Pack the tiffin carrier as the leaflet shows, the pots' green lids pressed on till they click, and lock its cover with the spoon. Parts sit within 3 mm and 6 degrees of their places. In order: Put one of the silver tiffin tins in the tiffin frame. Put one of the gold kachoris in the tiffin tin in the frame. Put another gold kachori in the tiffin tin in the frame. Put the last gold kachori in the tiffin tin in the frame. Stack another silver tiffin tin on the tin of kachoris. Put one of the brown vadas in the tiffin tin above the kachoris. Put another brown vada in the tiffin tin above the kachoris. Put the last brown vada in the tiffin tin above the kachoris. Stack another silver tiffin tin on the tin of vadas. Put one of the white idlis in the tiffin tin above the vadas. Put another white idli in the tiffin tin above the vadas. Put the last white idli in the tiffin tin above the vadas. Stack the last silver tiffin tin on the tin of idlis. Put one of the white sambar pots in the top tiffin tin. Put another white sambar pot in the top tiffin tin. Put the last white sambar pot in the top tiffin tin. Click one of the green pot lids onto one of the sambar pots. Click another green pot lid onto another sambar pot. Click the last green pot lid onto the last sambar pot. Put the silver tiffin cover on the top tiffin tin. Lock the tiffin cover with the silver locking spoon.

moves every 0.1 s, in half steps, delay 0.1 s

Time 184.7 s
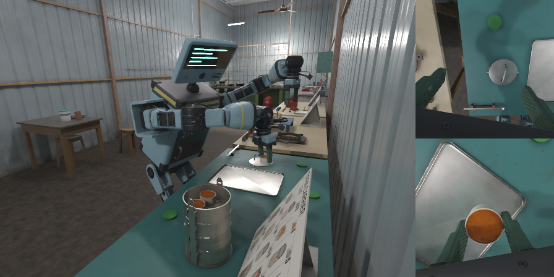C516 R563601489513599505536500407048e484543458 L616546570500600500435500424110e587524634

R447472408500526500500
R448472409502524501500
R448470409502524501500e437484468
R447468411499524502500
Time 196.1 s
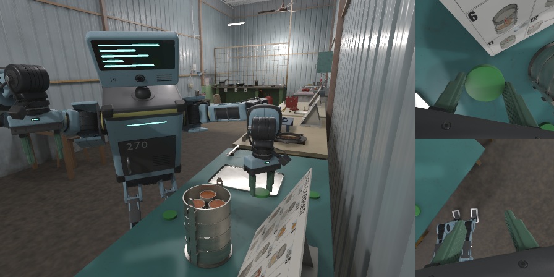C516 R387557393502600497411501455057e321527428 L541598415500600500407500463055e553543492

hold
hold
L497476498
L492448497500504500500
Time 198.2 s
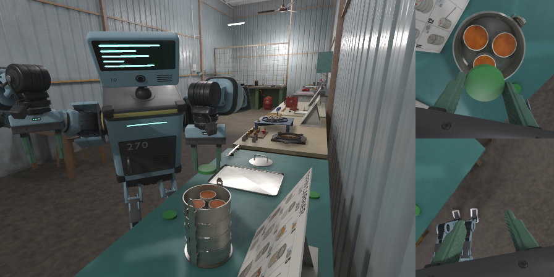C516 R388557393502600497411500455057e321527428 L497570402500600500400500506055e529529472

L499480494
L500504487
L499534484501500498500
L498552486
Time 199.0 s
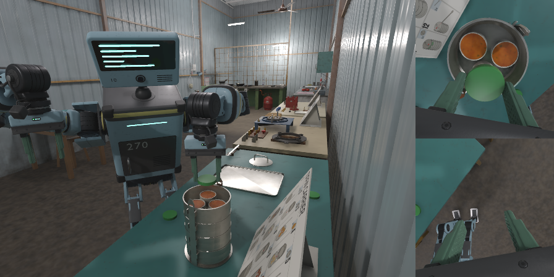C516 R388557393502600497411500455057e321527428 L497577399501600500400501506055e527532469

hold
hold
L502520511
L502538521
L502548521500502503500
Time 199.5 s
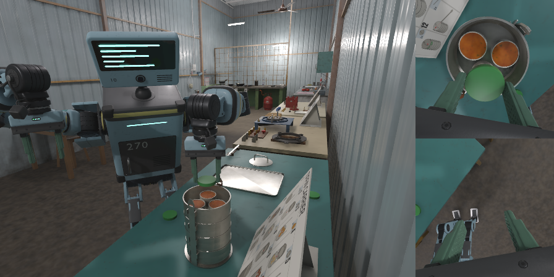C516 R388557393502600497411500455057e321527428 L497579400501600500400501506055e529533470

L500546513
L501540506500500500500
L499530502e501506498
L500524500
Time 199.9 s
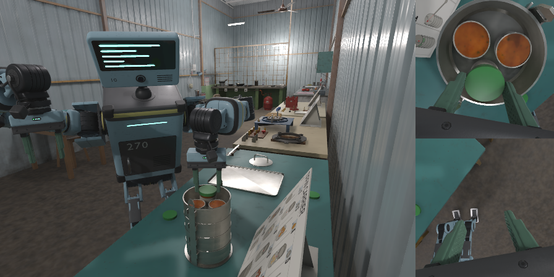C516 R388557393502600497411500455057e321527428 L497589403500600500400500507055e533538471

L500520500
L500528500
L497532500
L499530502
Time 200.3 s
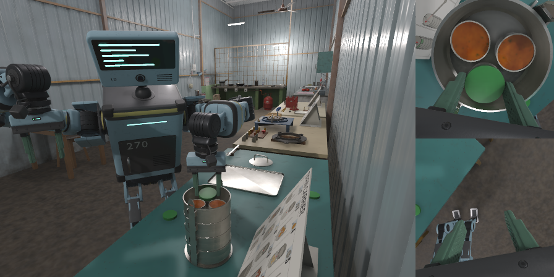C516 R388557394502600497411500455057e321526428 L497591403501600499400501507055e533538471

L502520501
L500510500
L500500500
hold
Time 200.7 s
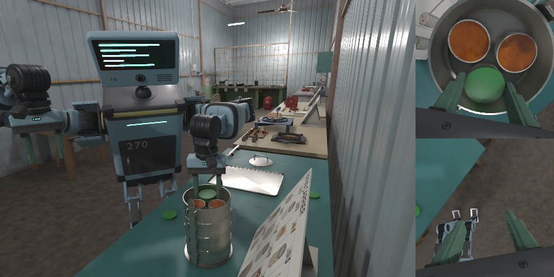C516 R388557393502600497411500455057e321527428 L497593403500600499400500506055e533539472

L502500501
hold
hold
hold
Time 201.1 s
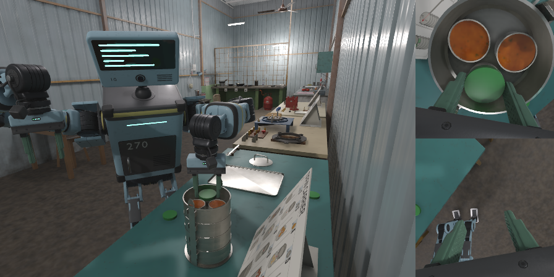C516 R388557393502600497411500455057e321526428 L497592403500600500400500507055e533539472

hold
hold
L503500500
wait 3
L500500500500500500510
L500500500500500500507
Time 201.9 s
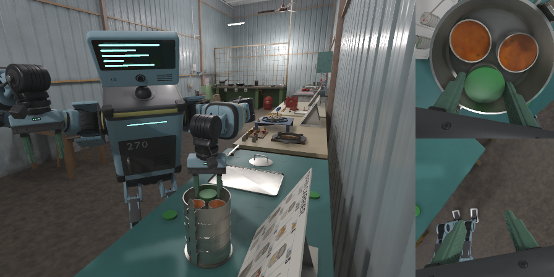C516 R388557393502600497411500455057e321526428 L497592403500600500400500507055e533539472

hold
hold
L498488499
L498464499
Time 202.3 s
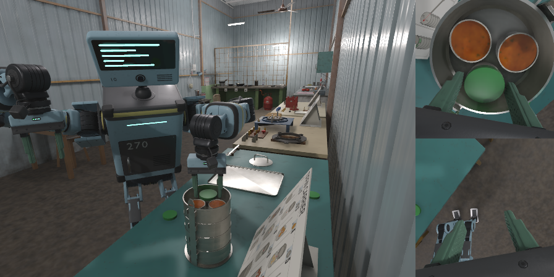C516 R388557393502600497411500455057e321526428 L497592403500600500400500507062e533539472

L505438504500498500500
L514422508500496500500
L532428517500492500500
L553450529500486500500
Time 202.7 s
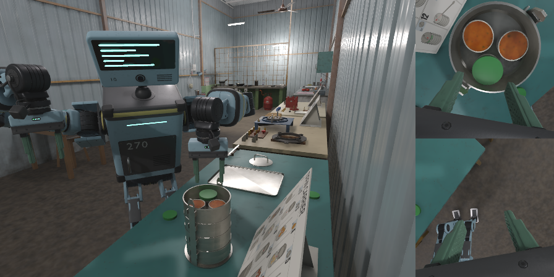C516 R388557393502600497411500455057e321526428 L499578404500600500400500504062e533534473

L572480541500482500500
L586506549500480500500e559498559
L589524551502478501500
L588530553502476501500
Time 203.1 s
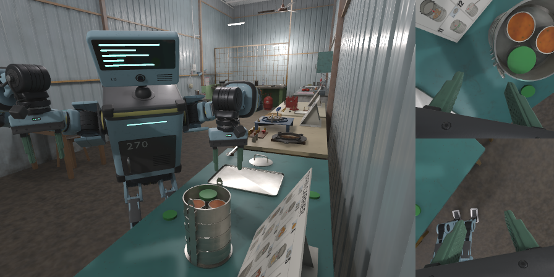C516 R388557393502600497411500455057e321526428 L516575413500600500400500490062e543531483

L589536551501476498500
L589534551501478498500
L587534550500478500500
L587534550500476500500
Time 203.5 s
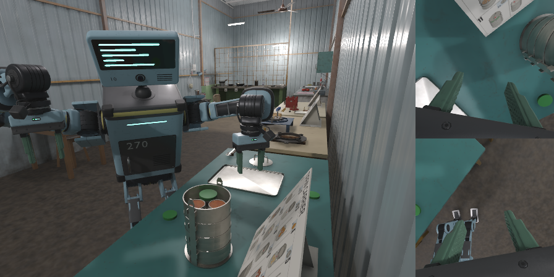C516 R388557393502600497411500455057e321526428 L535583424500600500404500473062e555536497

L589534551501476498500
L589534551500478500500e527514560
L587532550500478500500
L586532552500478500500
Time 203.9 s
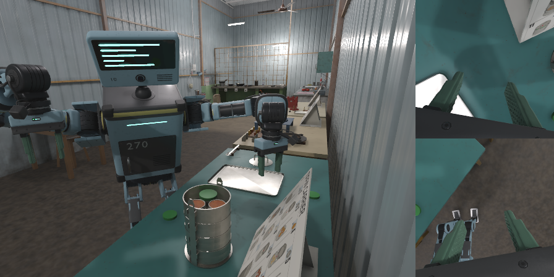C516 R388557393502600497411501455057e321526428 L555590435500600500410500456062e562541511

L589532551500478500500
L589534551501476498500
L587534550501476498500
L587534550500478500500
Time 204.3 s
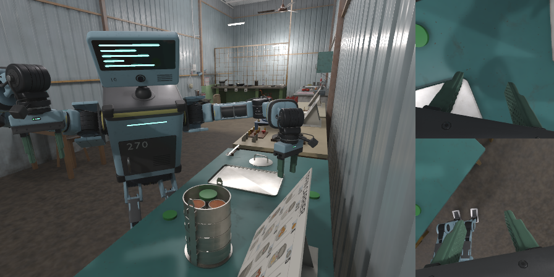C516 R388557393502600497411500455057e321527428 L575597447500600500419500441062e565545522

L589534551500478500500
L589534551501478498500e502506527
L585538551501476498500
L584542548500476500500
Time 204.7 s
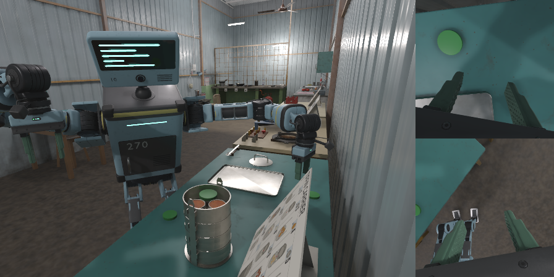C516 R388557393502600497411500455057e321527428 L594605458500600500430500428062e566548529

L575556543500476500500
L562570537500476497500
L544572525500480497500
L523560512500486500500
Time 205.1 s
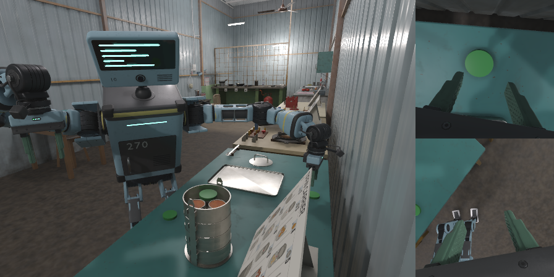C516 R388557393502600497411500455057e321527428 L609619467500600500445500417062e566552530

L508538503500492500500
L502516501
hold
hold
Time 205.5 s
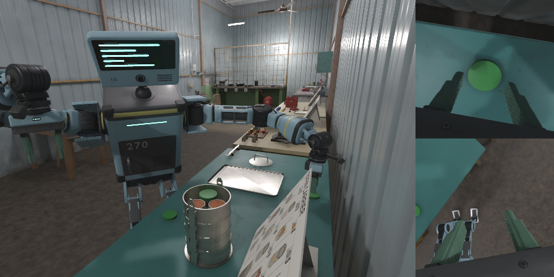C516 R388557393502600497411500455057e321527428 L611626468500600500449500414062e566555528

hold
hold
L498516499500500500506
L497532500
L497538500
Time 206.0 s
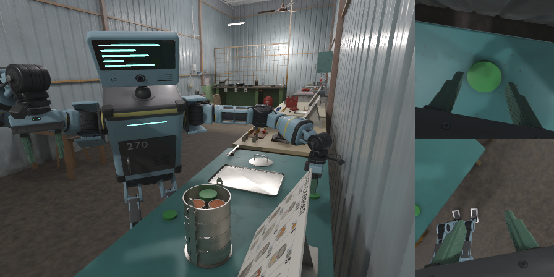C516 R388557393502600497411500455057e321526428 L611628467500600500449500414062e566556528

L500532500
L500518500
hold
L500500500
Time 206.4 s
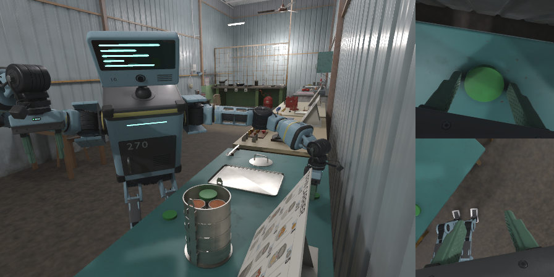C516 R388557393502600497411500455057e321527428 L611633467500600500449500414068e566558527

hold
hold
hold
L500500500501500498472
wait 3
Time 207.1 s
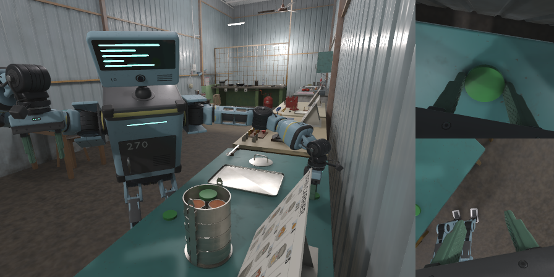C516 R388557393502600497411500455057e321527428 L611633467500600501449501414055e566558527

L500486500
L498464499
L490438493
L478418483e502466511
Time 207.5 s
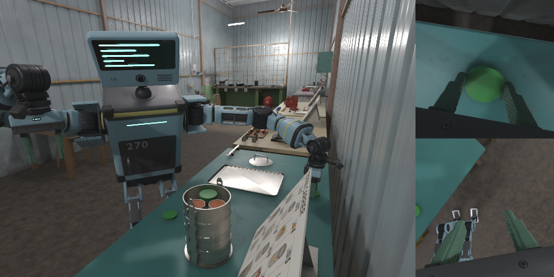C516 R388557393502600497411500455057e321527428 L611630467500600501449501414055e566557528

L463414470
L445426457499502502500
L432444447
L425458439
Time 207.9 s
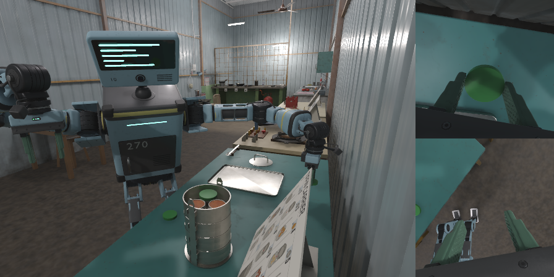C516 R388557393502600497411500455057e321526428 L603612461500600500449500414055e566550529

L421466436
L421472436500502500500
L421472436e491482458
L418474436e489482452
